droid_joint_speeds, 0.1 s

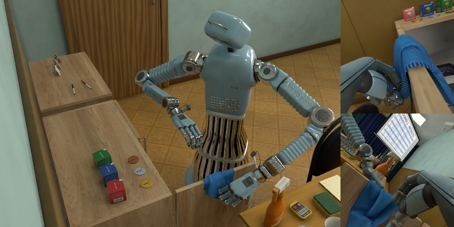R joints -2 62 -17 144 32 -23 19, 406 -82 836, 30 30 -91, 64 64 42, 52, tips 16 55 128, 24 123 127, 7 123 127, -11 124 123, -28 127 106. L joints 52 65 -66 95 -71 19 166, 546 107 706, -25 -34 -91, -80 60 0, 0, tips 15 -85 124, 26 -94 127, 7 -97 128, -11 -98 123, -28 -101 107. Torso joints 282. Camera 1497 187 1787, -77 -27 -57, -33 95 -1

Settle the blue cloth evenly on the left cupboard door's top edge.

[0.00, 0.00, 0.00, 0.00, 0.00, 0.00, 0.00, 0.52, 0.000, 0.000, 0.000, 0.000, 0.000, 0.000, 0.000, 0.000, 0.000, 0.000, 0.000, 0.000, 0.000, 0.000, 0.000, 0.00, 0.00, 0.00, 0.00, 0.00, 0.00, 0.00, 0.65, -0.001, 0.035, -0.003, -0.021, -0.055, -0.009, -0.001, -0.025, -0.002, 0.000, 0.000, 0.000, 0.000, 0.000, 0.000, 0.000]
